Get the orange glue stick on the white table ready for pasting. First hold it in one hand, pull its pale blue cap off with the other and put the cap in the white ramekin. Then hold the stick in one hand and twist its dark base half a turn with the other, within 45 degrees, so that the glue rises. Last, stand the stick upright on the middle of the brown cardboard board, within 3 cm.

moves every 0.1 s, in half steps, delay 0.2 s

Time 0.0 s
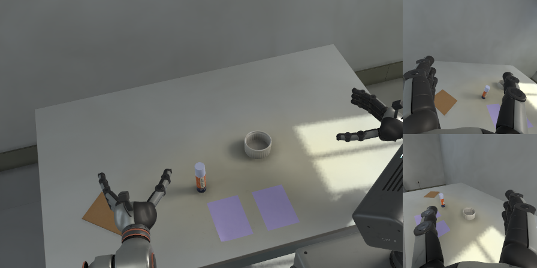C547 R587754495411507545544487589126t500425645i523574647m500574647r477574647e690786415 L446731431492507599599493509126t500576645i523426647m500426647r477426647e448783312

hold
Ri500503499r500503499
Ri500511495r500511495
Ri500517491r500517491
Ri500520489r500520489
Ri500514491r500514491
Ri500513490r500513490
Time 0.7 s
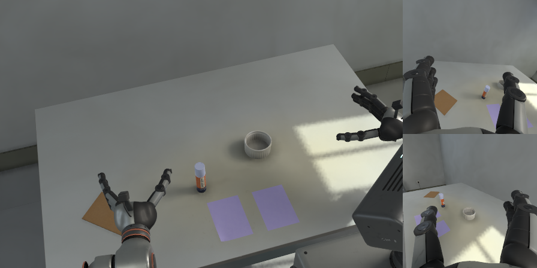C547 R587754495411507545544487589126t500425645i523589639m500574647r477589639e690786415 L446731431492507599599493509126t500576645i523426647m500426647r477426647e448783312

Ri500506495r500506495
Ri500509492r500509492
Rt500501500i500506494r500506494 Lt500499500i500501500m500501500r500501500
R490502499499500498500t500506500m500494500 L503506505t500494500i500506500m500506500r500506500
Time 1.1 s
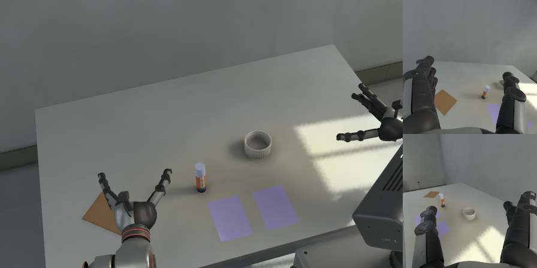C547 R587754496411507545544487589126t500424645i523599633m500574647r477599633e690786415 L446731431492507599599493509126t500576645i523426647m500426647r477426647e448783312

R474504500497500495500t500512500m500489500 L507514512498504501500t500488500i500512500m500512500r500512500
R446508500494498487500t500512500m500489500 L514530522497508502500t500488500i500512500m500512500r500512500
R420512500491498482500t500510499m500490499 L524550535494510501500t500490500i500511500m500511500r500511500
R403514499488498477500t500508499m500489499e440484579 L529566543492512502500t500493500i500511500m500511500r500511500
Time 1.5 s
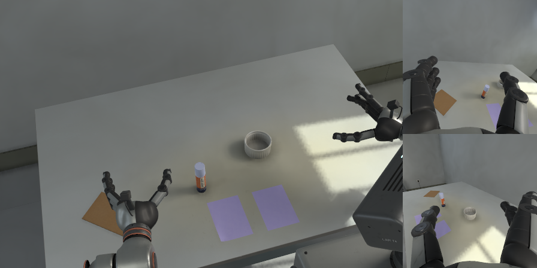C547 R581755495411512544543487590112t500434645i523598633m500564647r477598633e689784421 L448734434495508600600494506112t500566645i523437647m500437647r477437647e448784313

R396512498486496473500t500506500m500489500e420488584 L530574545491514505500t500494500i500511500m500511500r500511500
R396512498485496472500t500506500m500488500 L532580544490516504500t500494500i500511500m500511500r500511500
R396512498485496472500t500506500m500487500 L532584544490516504500t500493500i500511500m500511500r500511500
R397510500484496470500t500507500m500488500 L533586546490516504500t500492499i500511500m500511500r500511500
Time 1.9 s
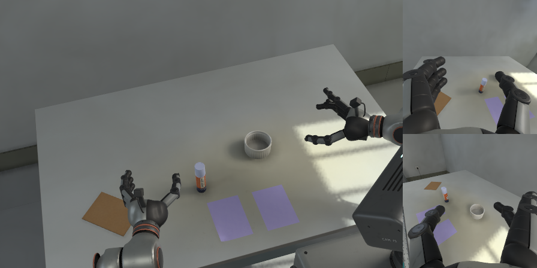C547 R559758495414532540538488592092t500442645i523598633m500551647r477598633e673781438 L455750444504514599600496496092t500559646i523449647m500449647r477449647e448784315

R398510499484496470500t500508500m500495500 L531588547490516504500t500492499i500504500m500504500r500504500
R400512498484496470500t500509500m500495500e386460558 L530588545490518504500t500491500i500505500m500505500r500505500
R402512497484496470500t500509500e384456548 L530590545490518504500t500490500
R403512499485498472500t500509500e386448540 L531588547490516504500t500498500
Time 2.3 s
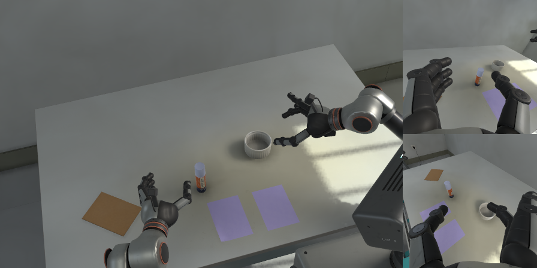C547 R537762495423555532533492594075t500449645i523598633m500542647r477598633e649773453 L462770454516521596599498484075t500550645i523458647m500458647r477458647e446784319

R404514500485498472500t500501500i500504496m500493500r500504496e385444531 L531588547490516504500t500487499i500509499m500509499r500509499e503518547
R407518498485496472500t500512499i500502498m500476496r500502498e386444521 L529588548490516504500t500498500i500501500m500501500r500501500e510524550
R410520499485496472500t500501500i500504496m500501500r500504496e386442509 L529584548490516504500t500499500e515526554
R420520500487498475500t500504500 L526572543490516504500t500500499i500496500m500496500r500496500
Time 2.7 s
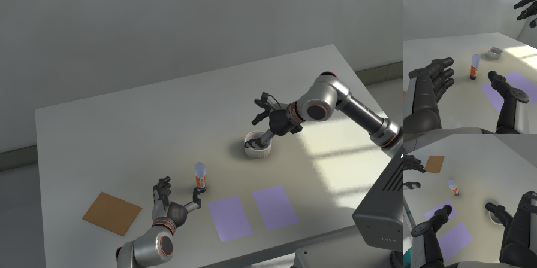C547 R516766494436573522529497596060t500456645i523598633m500533646r477598633e624761460 L469789464526528592596499473060t500542645i523464646m500464646r477464646e446788329

R438518498490498480500 L521556534493512504500t500499500
R460512499494498487500 L515536524497508502500t500499500
R478508499499500494500m500502500 L508520514498504501500
R490504499501500497500 L501508506
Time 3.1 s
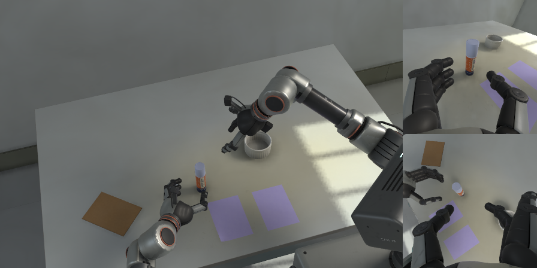C547 R502770494448584514527500596062t500459645i523597634m500538647r477597634e605751460 L474802472534533588593500464064t500542645i523460647m500460647r477460647e450792338

R496500500500500500500 L501502502
hold
hold
L500500504i500501500m500501500r500501500
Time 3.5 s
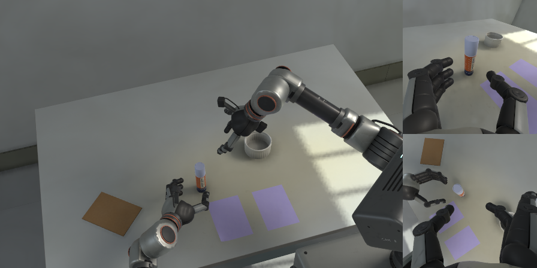C547 R500770494449585514527500596062t500459645i523597634m500539646r477597634e603750459 L474803473535534588593500463064t500542645i523460646m500460646r477460646e450792339

L506506517t500495500i500505500m500505500r500505500
L513514532497500499500
L518518541t500495500i500505500m500505500r500505500
L517518543t500495500i500505500m500505500r500505500
L514516538t500495500i500505500m500505500r500505500
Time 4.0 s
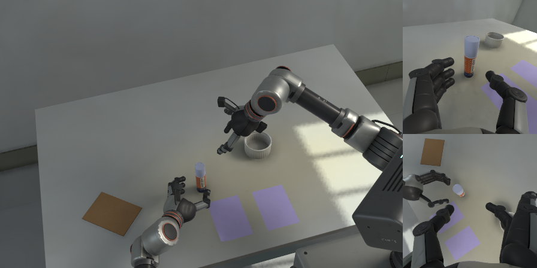C547 R500770494449585514527500596062t500459645i523597634m500539646r477597634e603750459 L476805477535534587593500463059t500540645i523463647m500463647r477463647e451794343

L512512530t500495500i500505500m500505500r500505500
L509508523t500495500i500505500m500505500r500505500
L507506515t500495500i500505500m500505500r500505500
L504502507t500495500i500505500m500505500r500505500
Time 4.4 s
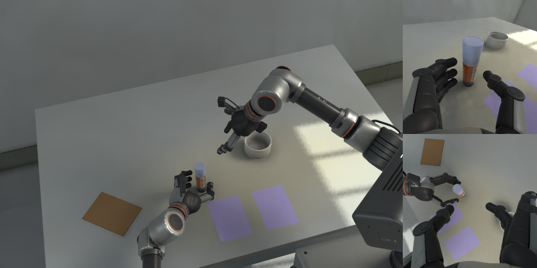C547 R500770494449585514527500596062t500459645i523597634m500539646r477597634e603750459 L479809486535535587593500463048t500534645i523469647m500469647r477469647e455796353

Lt500495500i500505500m500505500r500505500
Lt500494500i500505500m500505500r500505500
Lt500494500i500505500m500505500r500505500
Lt500494500i500505500m500505500r500505500
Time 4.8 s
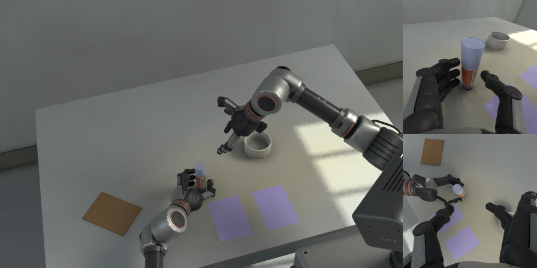C547 R500770494449585514527500596062t500459645i523597634m500539646r477597634e603750459 L480809487535535587593500463038t500530645i523474647m500474647r477474647e455796354

Lt500494500i500505500m500505500r500505500
Lt500494500i500505500m500505500r500505500
Lt500499500i500505500m500500499r500505500
L501498502t500492498i500503499m500504499r500503499
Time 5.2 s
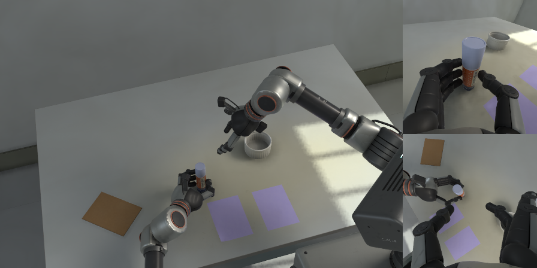C547 R500770494449585514527500596062t500459645i523597634m500539646r477597634e603750459 L480809487535535587593500463028t500524645i523480647m500478647r477480647e455796354

L504484502500502500500t500479491i500509496m500511496r500509496
L510466505500504500500t500468484i500515494m500517494r500515494
L533452515500514500500t500467482i500517493m500518493r500517493
L555446525502522499500t500468483m500519493e503492550
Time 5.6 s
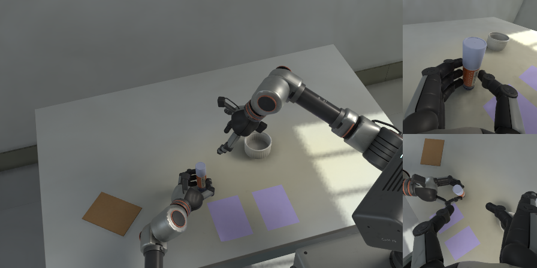C547 R500770494449585514527500596062t500459645i523597634m500539646r477597634e603750459 L480807487535535587593500462025t500522645i523481646m500479646r477481646e454795355

L559460527502522499500e513498551
L551478525500518500500t500469484
L535490516500512500500
R500500500 L520498509
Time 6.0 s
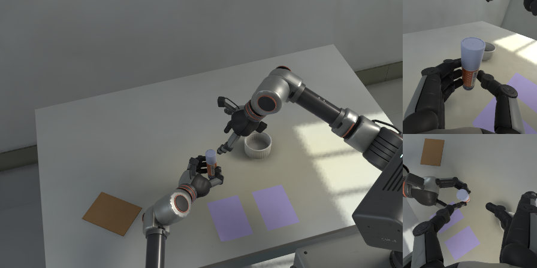C547 R500770494449585514527500596062t500459645i523597634m500539646r477597634e603750459 L492797492547534581586500450024t500521644i523481646m500479646r477481646e455794365

L507500503500502500500
hold
L500500500
hold
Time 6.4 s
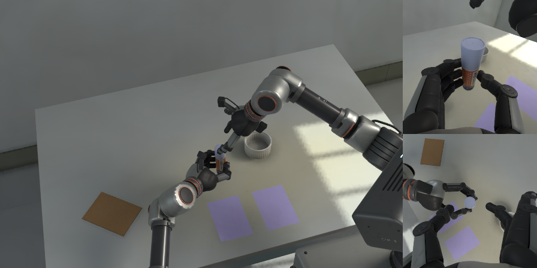C547 R500770494449585514527500596062t500459645i523597634m500539646r477597634e604750459 L495797494551534579584500446024t500521644i523481646m500479646r477481646e456794367

R500502500t500503500m500497500
R497512499t500505500m500495500
R494524501
R491532501t500505500m500495500
R489534502t500505500m500495500
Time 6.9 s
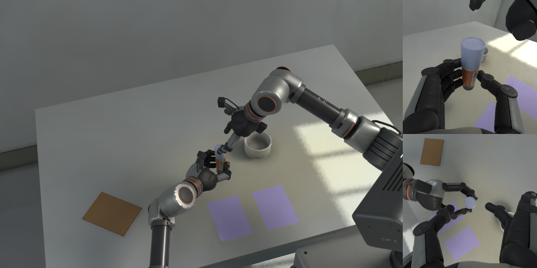C547 R500772494449585514527500596057t500462645i523597634m500536647r477597634e603751459 L496797494551534579584500446024t500521644i523481646m500479646r477481646e456794367

R491530501t500505500m500495500
R494524501t500506500m500495500
R497516502t500506500m500495500
R498510501t500506500m500495500
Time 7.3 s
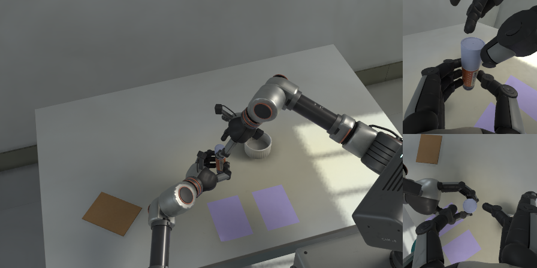C547 R498779495449585514527500596046t500467645i523597634m500531647r477597634e602753458 L495797494551534579584500446024t500521644i523481646m500479646r477481646e456794367

R498506501t500506500m500495500
Rt500506499m500495500
Rt500506499m500495500
Rt500506500m500495500
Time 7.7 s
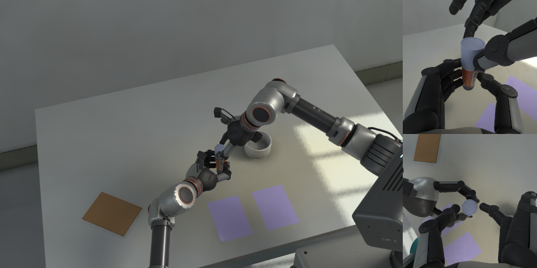C547 R497781495449585514527500596035t500473645i523597634m500525647r477597634e602754457 L496797494551534579584500446024t500521644i523481646m500479646r477481646e456794367

Rt500505500m500495500
Rt500506498m500490497
Rt500518492i500502498m500472487r500502498
Rt500529485i500499501m500457474r500499501
Rt500531484i500496503m500455472r500496503
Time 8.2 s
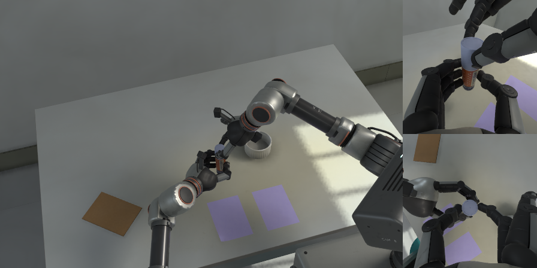C547 R497781495449585514527500596026t500477645i523597634m500521646r477597634e602754457 L496797494551534579584500446024t500521644i523481646m500479646r477481646e456794367

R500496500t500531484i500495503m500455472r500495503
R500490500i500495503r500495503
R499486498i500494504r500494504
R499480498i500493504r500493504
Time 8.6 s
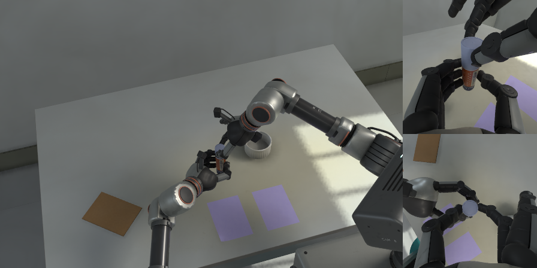C547 R497781495449585514527500596024t500479644i523591638m500521646r477591638e602753457 L496796494551534579584500446024t500521644i523481646m500479646r477481646e456794367

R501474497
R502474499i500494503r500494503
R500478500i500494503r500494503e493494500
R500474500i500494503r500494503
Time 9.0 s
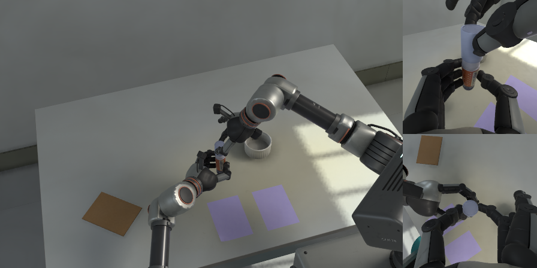C547 R497776495449585515527500596024t500479644i523584642m500521646r477584642e602751458 L495797494551534579584500446024t500521644i523481646m500479646r477481646e456794367

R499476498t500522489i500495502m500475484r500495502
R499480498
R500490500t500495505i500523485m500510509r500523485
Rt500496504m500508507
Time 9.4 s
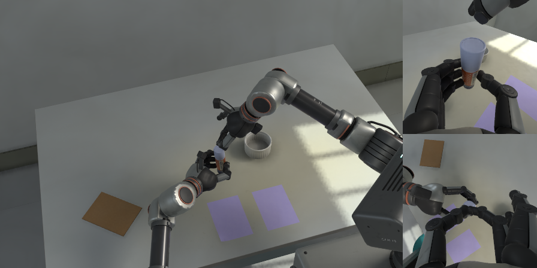C547 R497771495449585515527500596000t500491641i523578645m500502639r477578645e601749458 L495797494551534579584500446024t500521644i523481646m500479646r477483646e456794367

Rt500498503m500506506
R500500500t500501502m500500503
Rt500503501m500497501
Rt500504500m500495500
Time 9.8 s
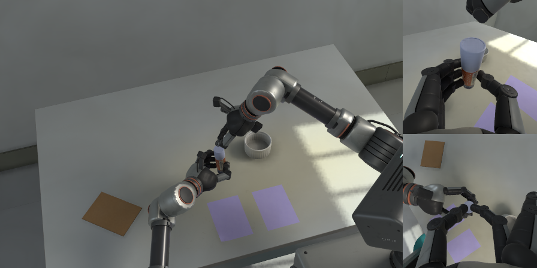C547 R497770495449585514527500596003t500488645i523602630m500509646r477602630e600749459 L495797494551534579584500446024t500521644i523481646m500479646r477483646e456794367

Rt500497500m500505500
R502504499503500505500t500491500m500512500
R505506497505498511500t500485500m500517500
R510510496509496518500t500482500m500519500
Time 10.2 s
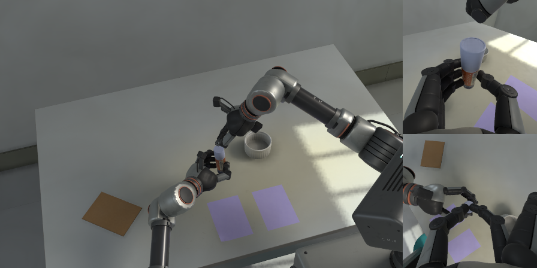C547 R497771495448584515527499596005t500487645i523602630m500510647r477602630e601750459 L495797494551534579584500446024t500521644i523481646m500479646r477483646e456794367

R511512495512496523500t500480500m500520500
R510514494511494526500t500483500m500516500
R509512495512494528500m500511500
R509512495514494527500
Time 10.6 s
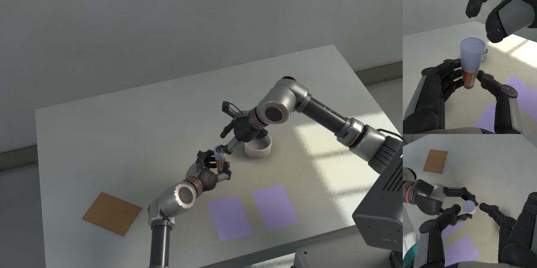C547 R499773494435573519524496597046t500468645i523602630m500532647r477602630e611760458 L496797494551534579584500446024t500521644i523481646m500479646r477483646e456794367

R510512494513496525500
R509512495509496523500
R507510496508496516500
R503506498504498510500
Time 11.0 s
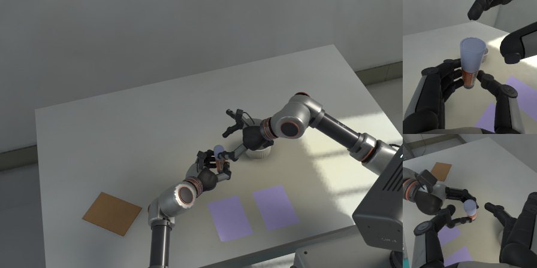C547 R501775493422558523522491597057t500462645i523602630m500537647r477602630e620771454 L496797494551534579584500446024t500521644i523481646m500479646r477483646e456794367

R502502499501500506500 Lt500470485i500518493m500520493
hold
hold
hold
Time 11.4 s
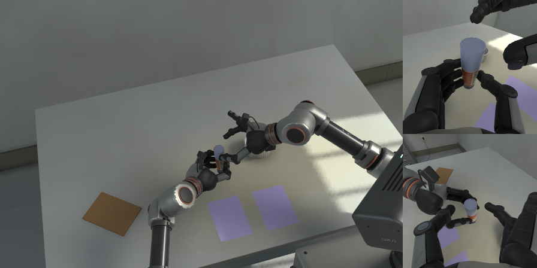C547 R501776492419553524522490597058t500462645i523602630m500537647r477602630e622774452 L495797494551534579584500446024t500521644i523481646m500479646r477483646e456794367

R493512504t500504500m500496500
R487524506502500499500t500505500m500495500
R485528507t500505500m500495500
R485526507t500505500m500495500e485508491
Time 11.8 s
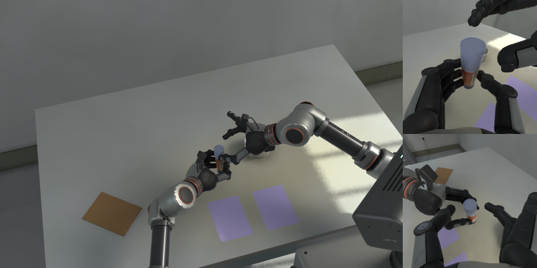C547 R500778493419553524522490597053t500464645i523602630m500535647r477602630e621775452 L496797494551534579584500446024t500521644i523481646m500479646r477483646e456794367

R488522503t500505500m500495500e487510490
R492518502t500505500m500494500
R497510502t500505500m500494500
Rt500506500m500494500
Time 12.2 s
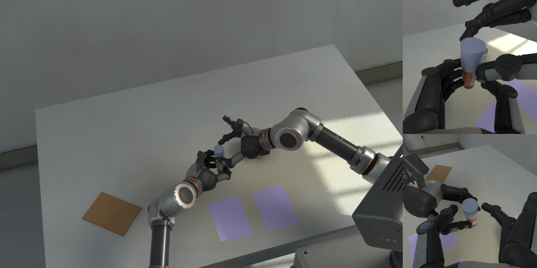C547 R497783494419553524522489597043t500469645i523602630m500529647r477602630e618776450 L495797494551534579584500446024t500521644i523481646m500479646r477483646e456794367

Rt500506500m500494500
Rt500506500m500494500
Rt500506500m500494500
Rt500506500m500499500
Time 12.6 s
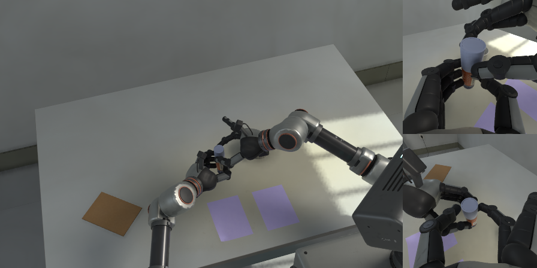C547 R497784494419553524522489597030t500475645i523602630m500523647r477602630e618776450 L495797494551534579584500446024t500521644i523482646m500479646r477483646e456794367

Rt500512496i500499501m500481493r500499501
Rt500523490i500496503m500464481r500496503
Rt500531483i500493506m500452468r500493506
Rm500453470
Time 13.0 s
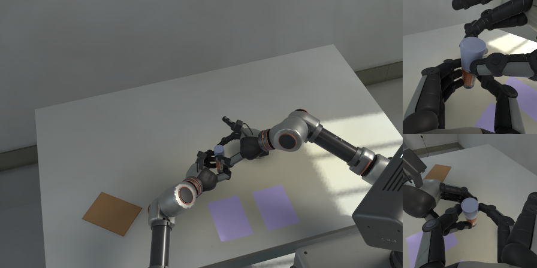C547 R497784494419553524522489597025t500478645i523601631m500521647r477601631e618776450 L496797494551534579584500446024t500521644i523482646m500479646r477483646e456794367

Rt500531484i500494505m500453470r500494505
R500496500i500494505r500494505
R500492500t500530485i500494505r500494505
R502488499
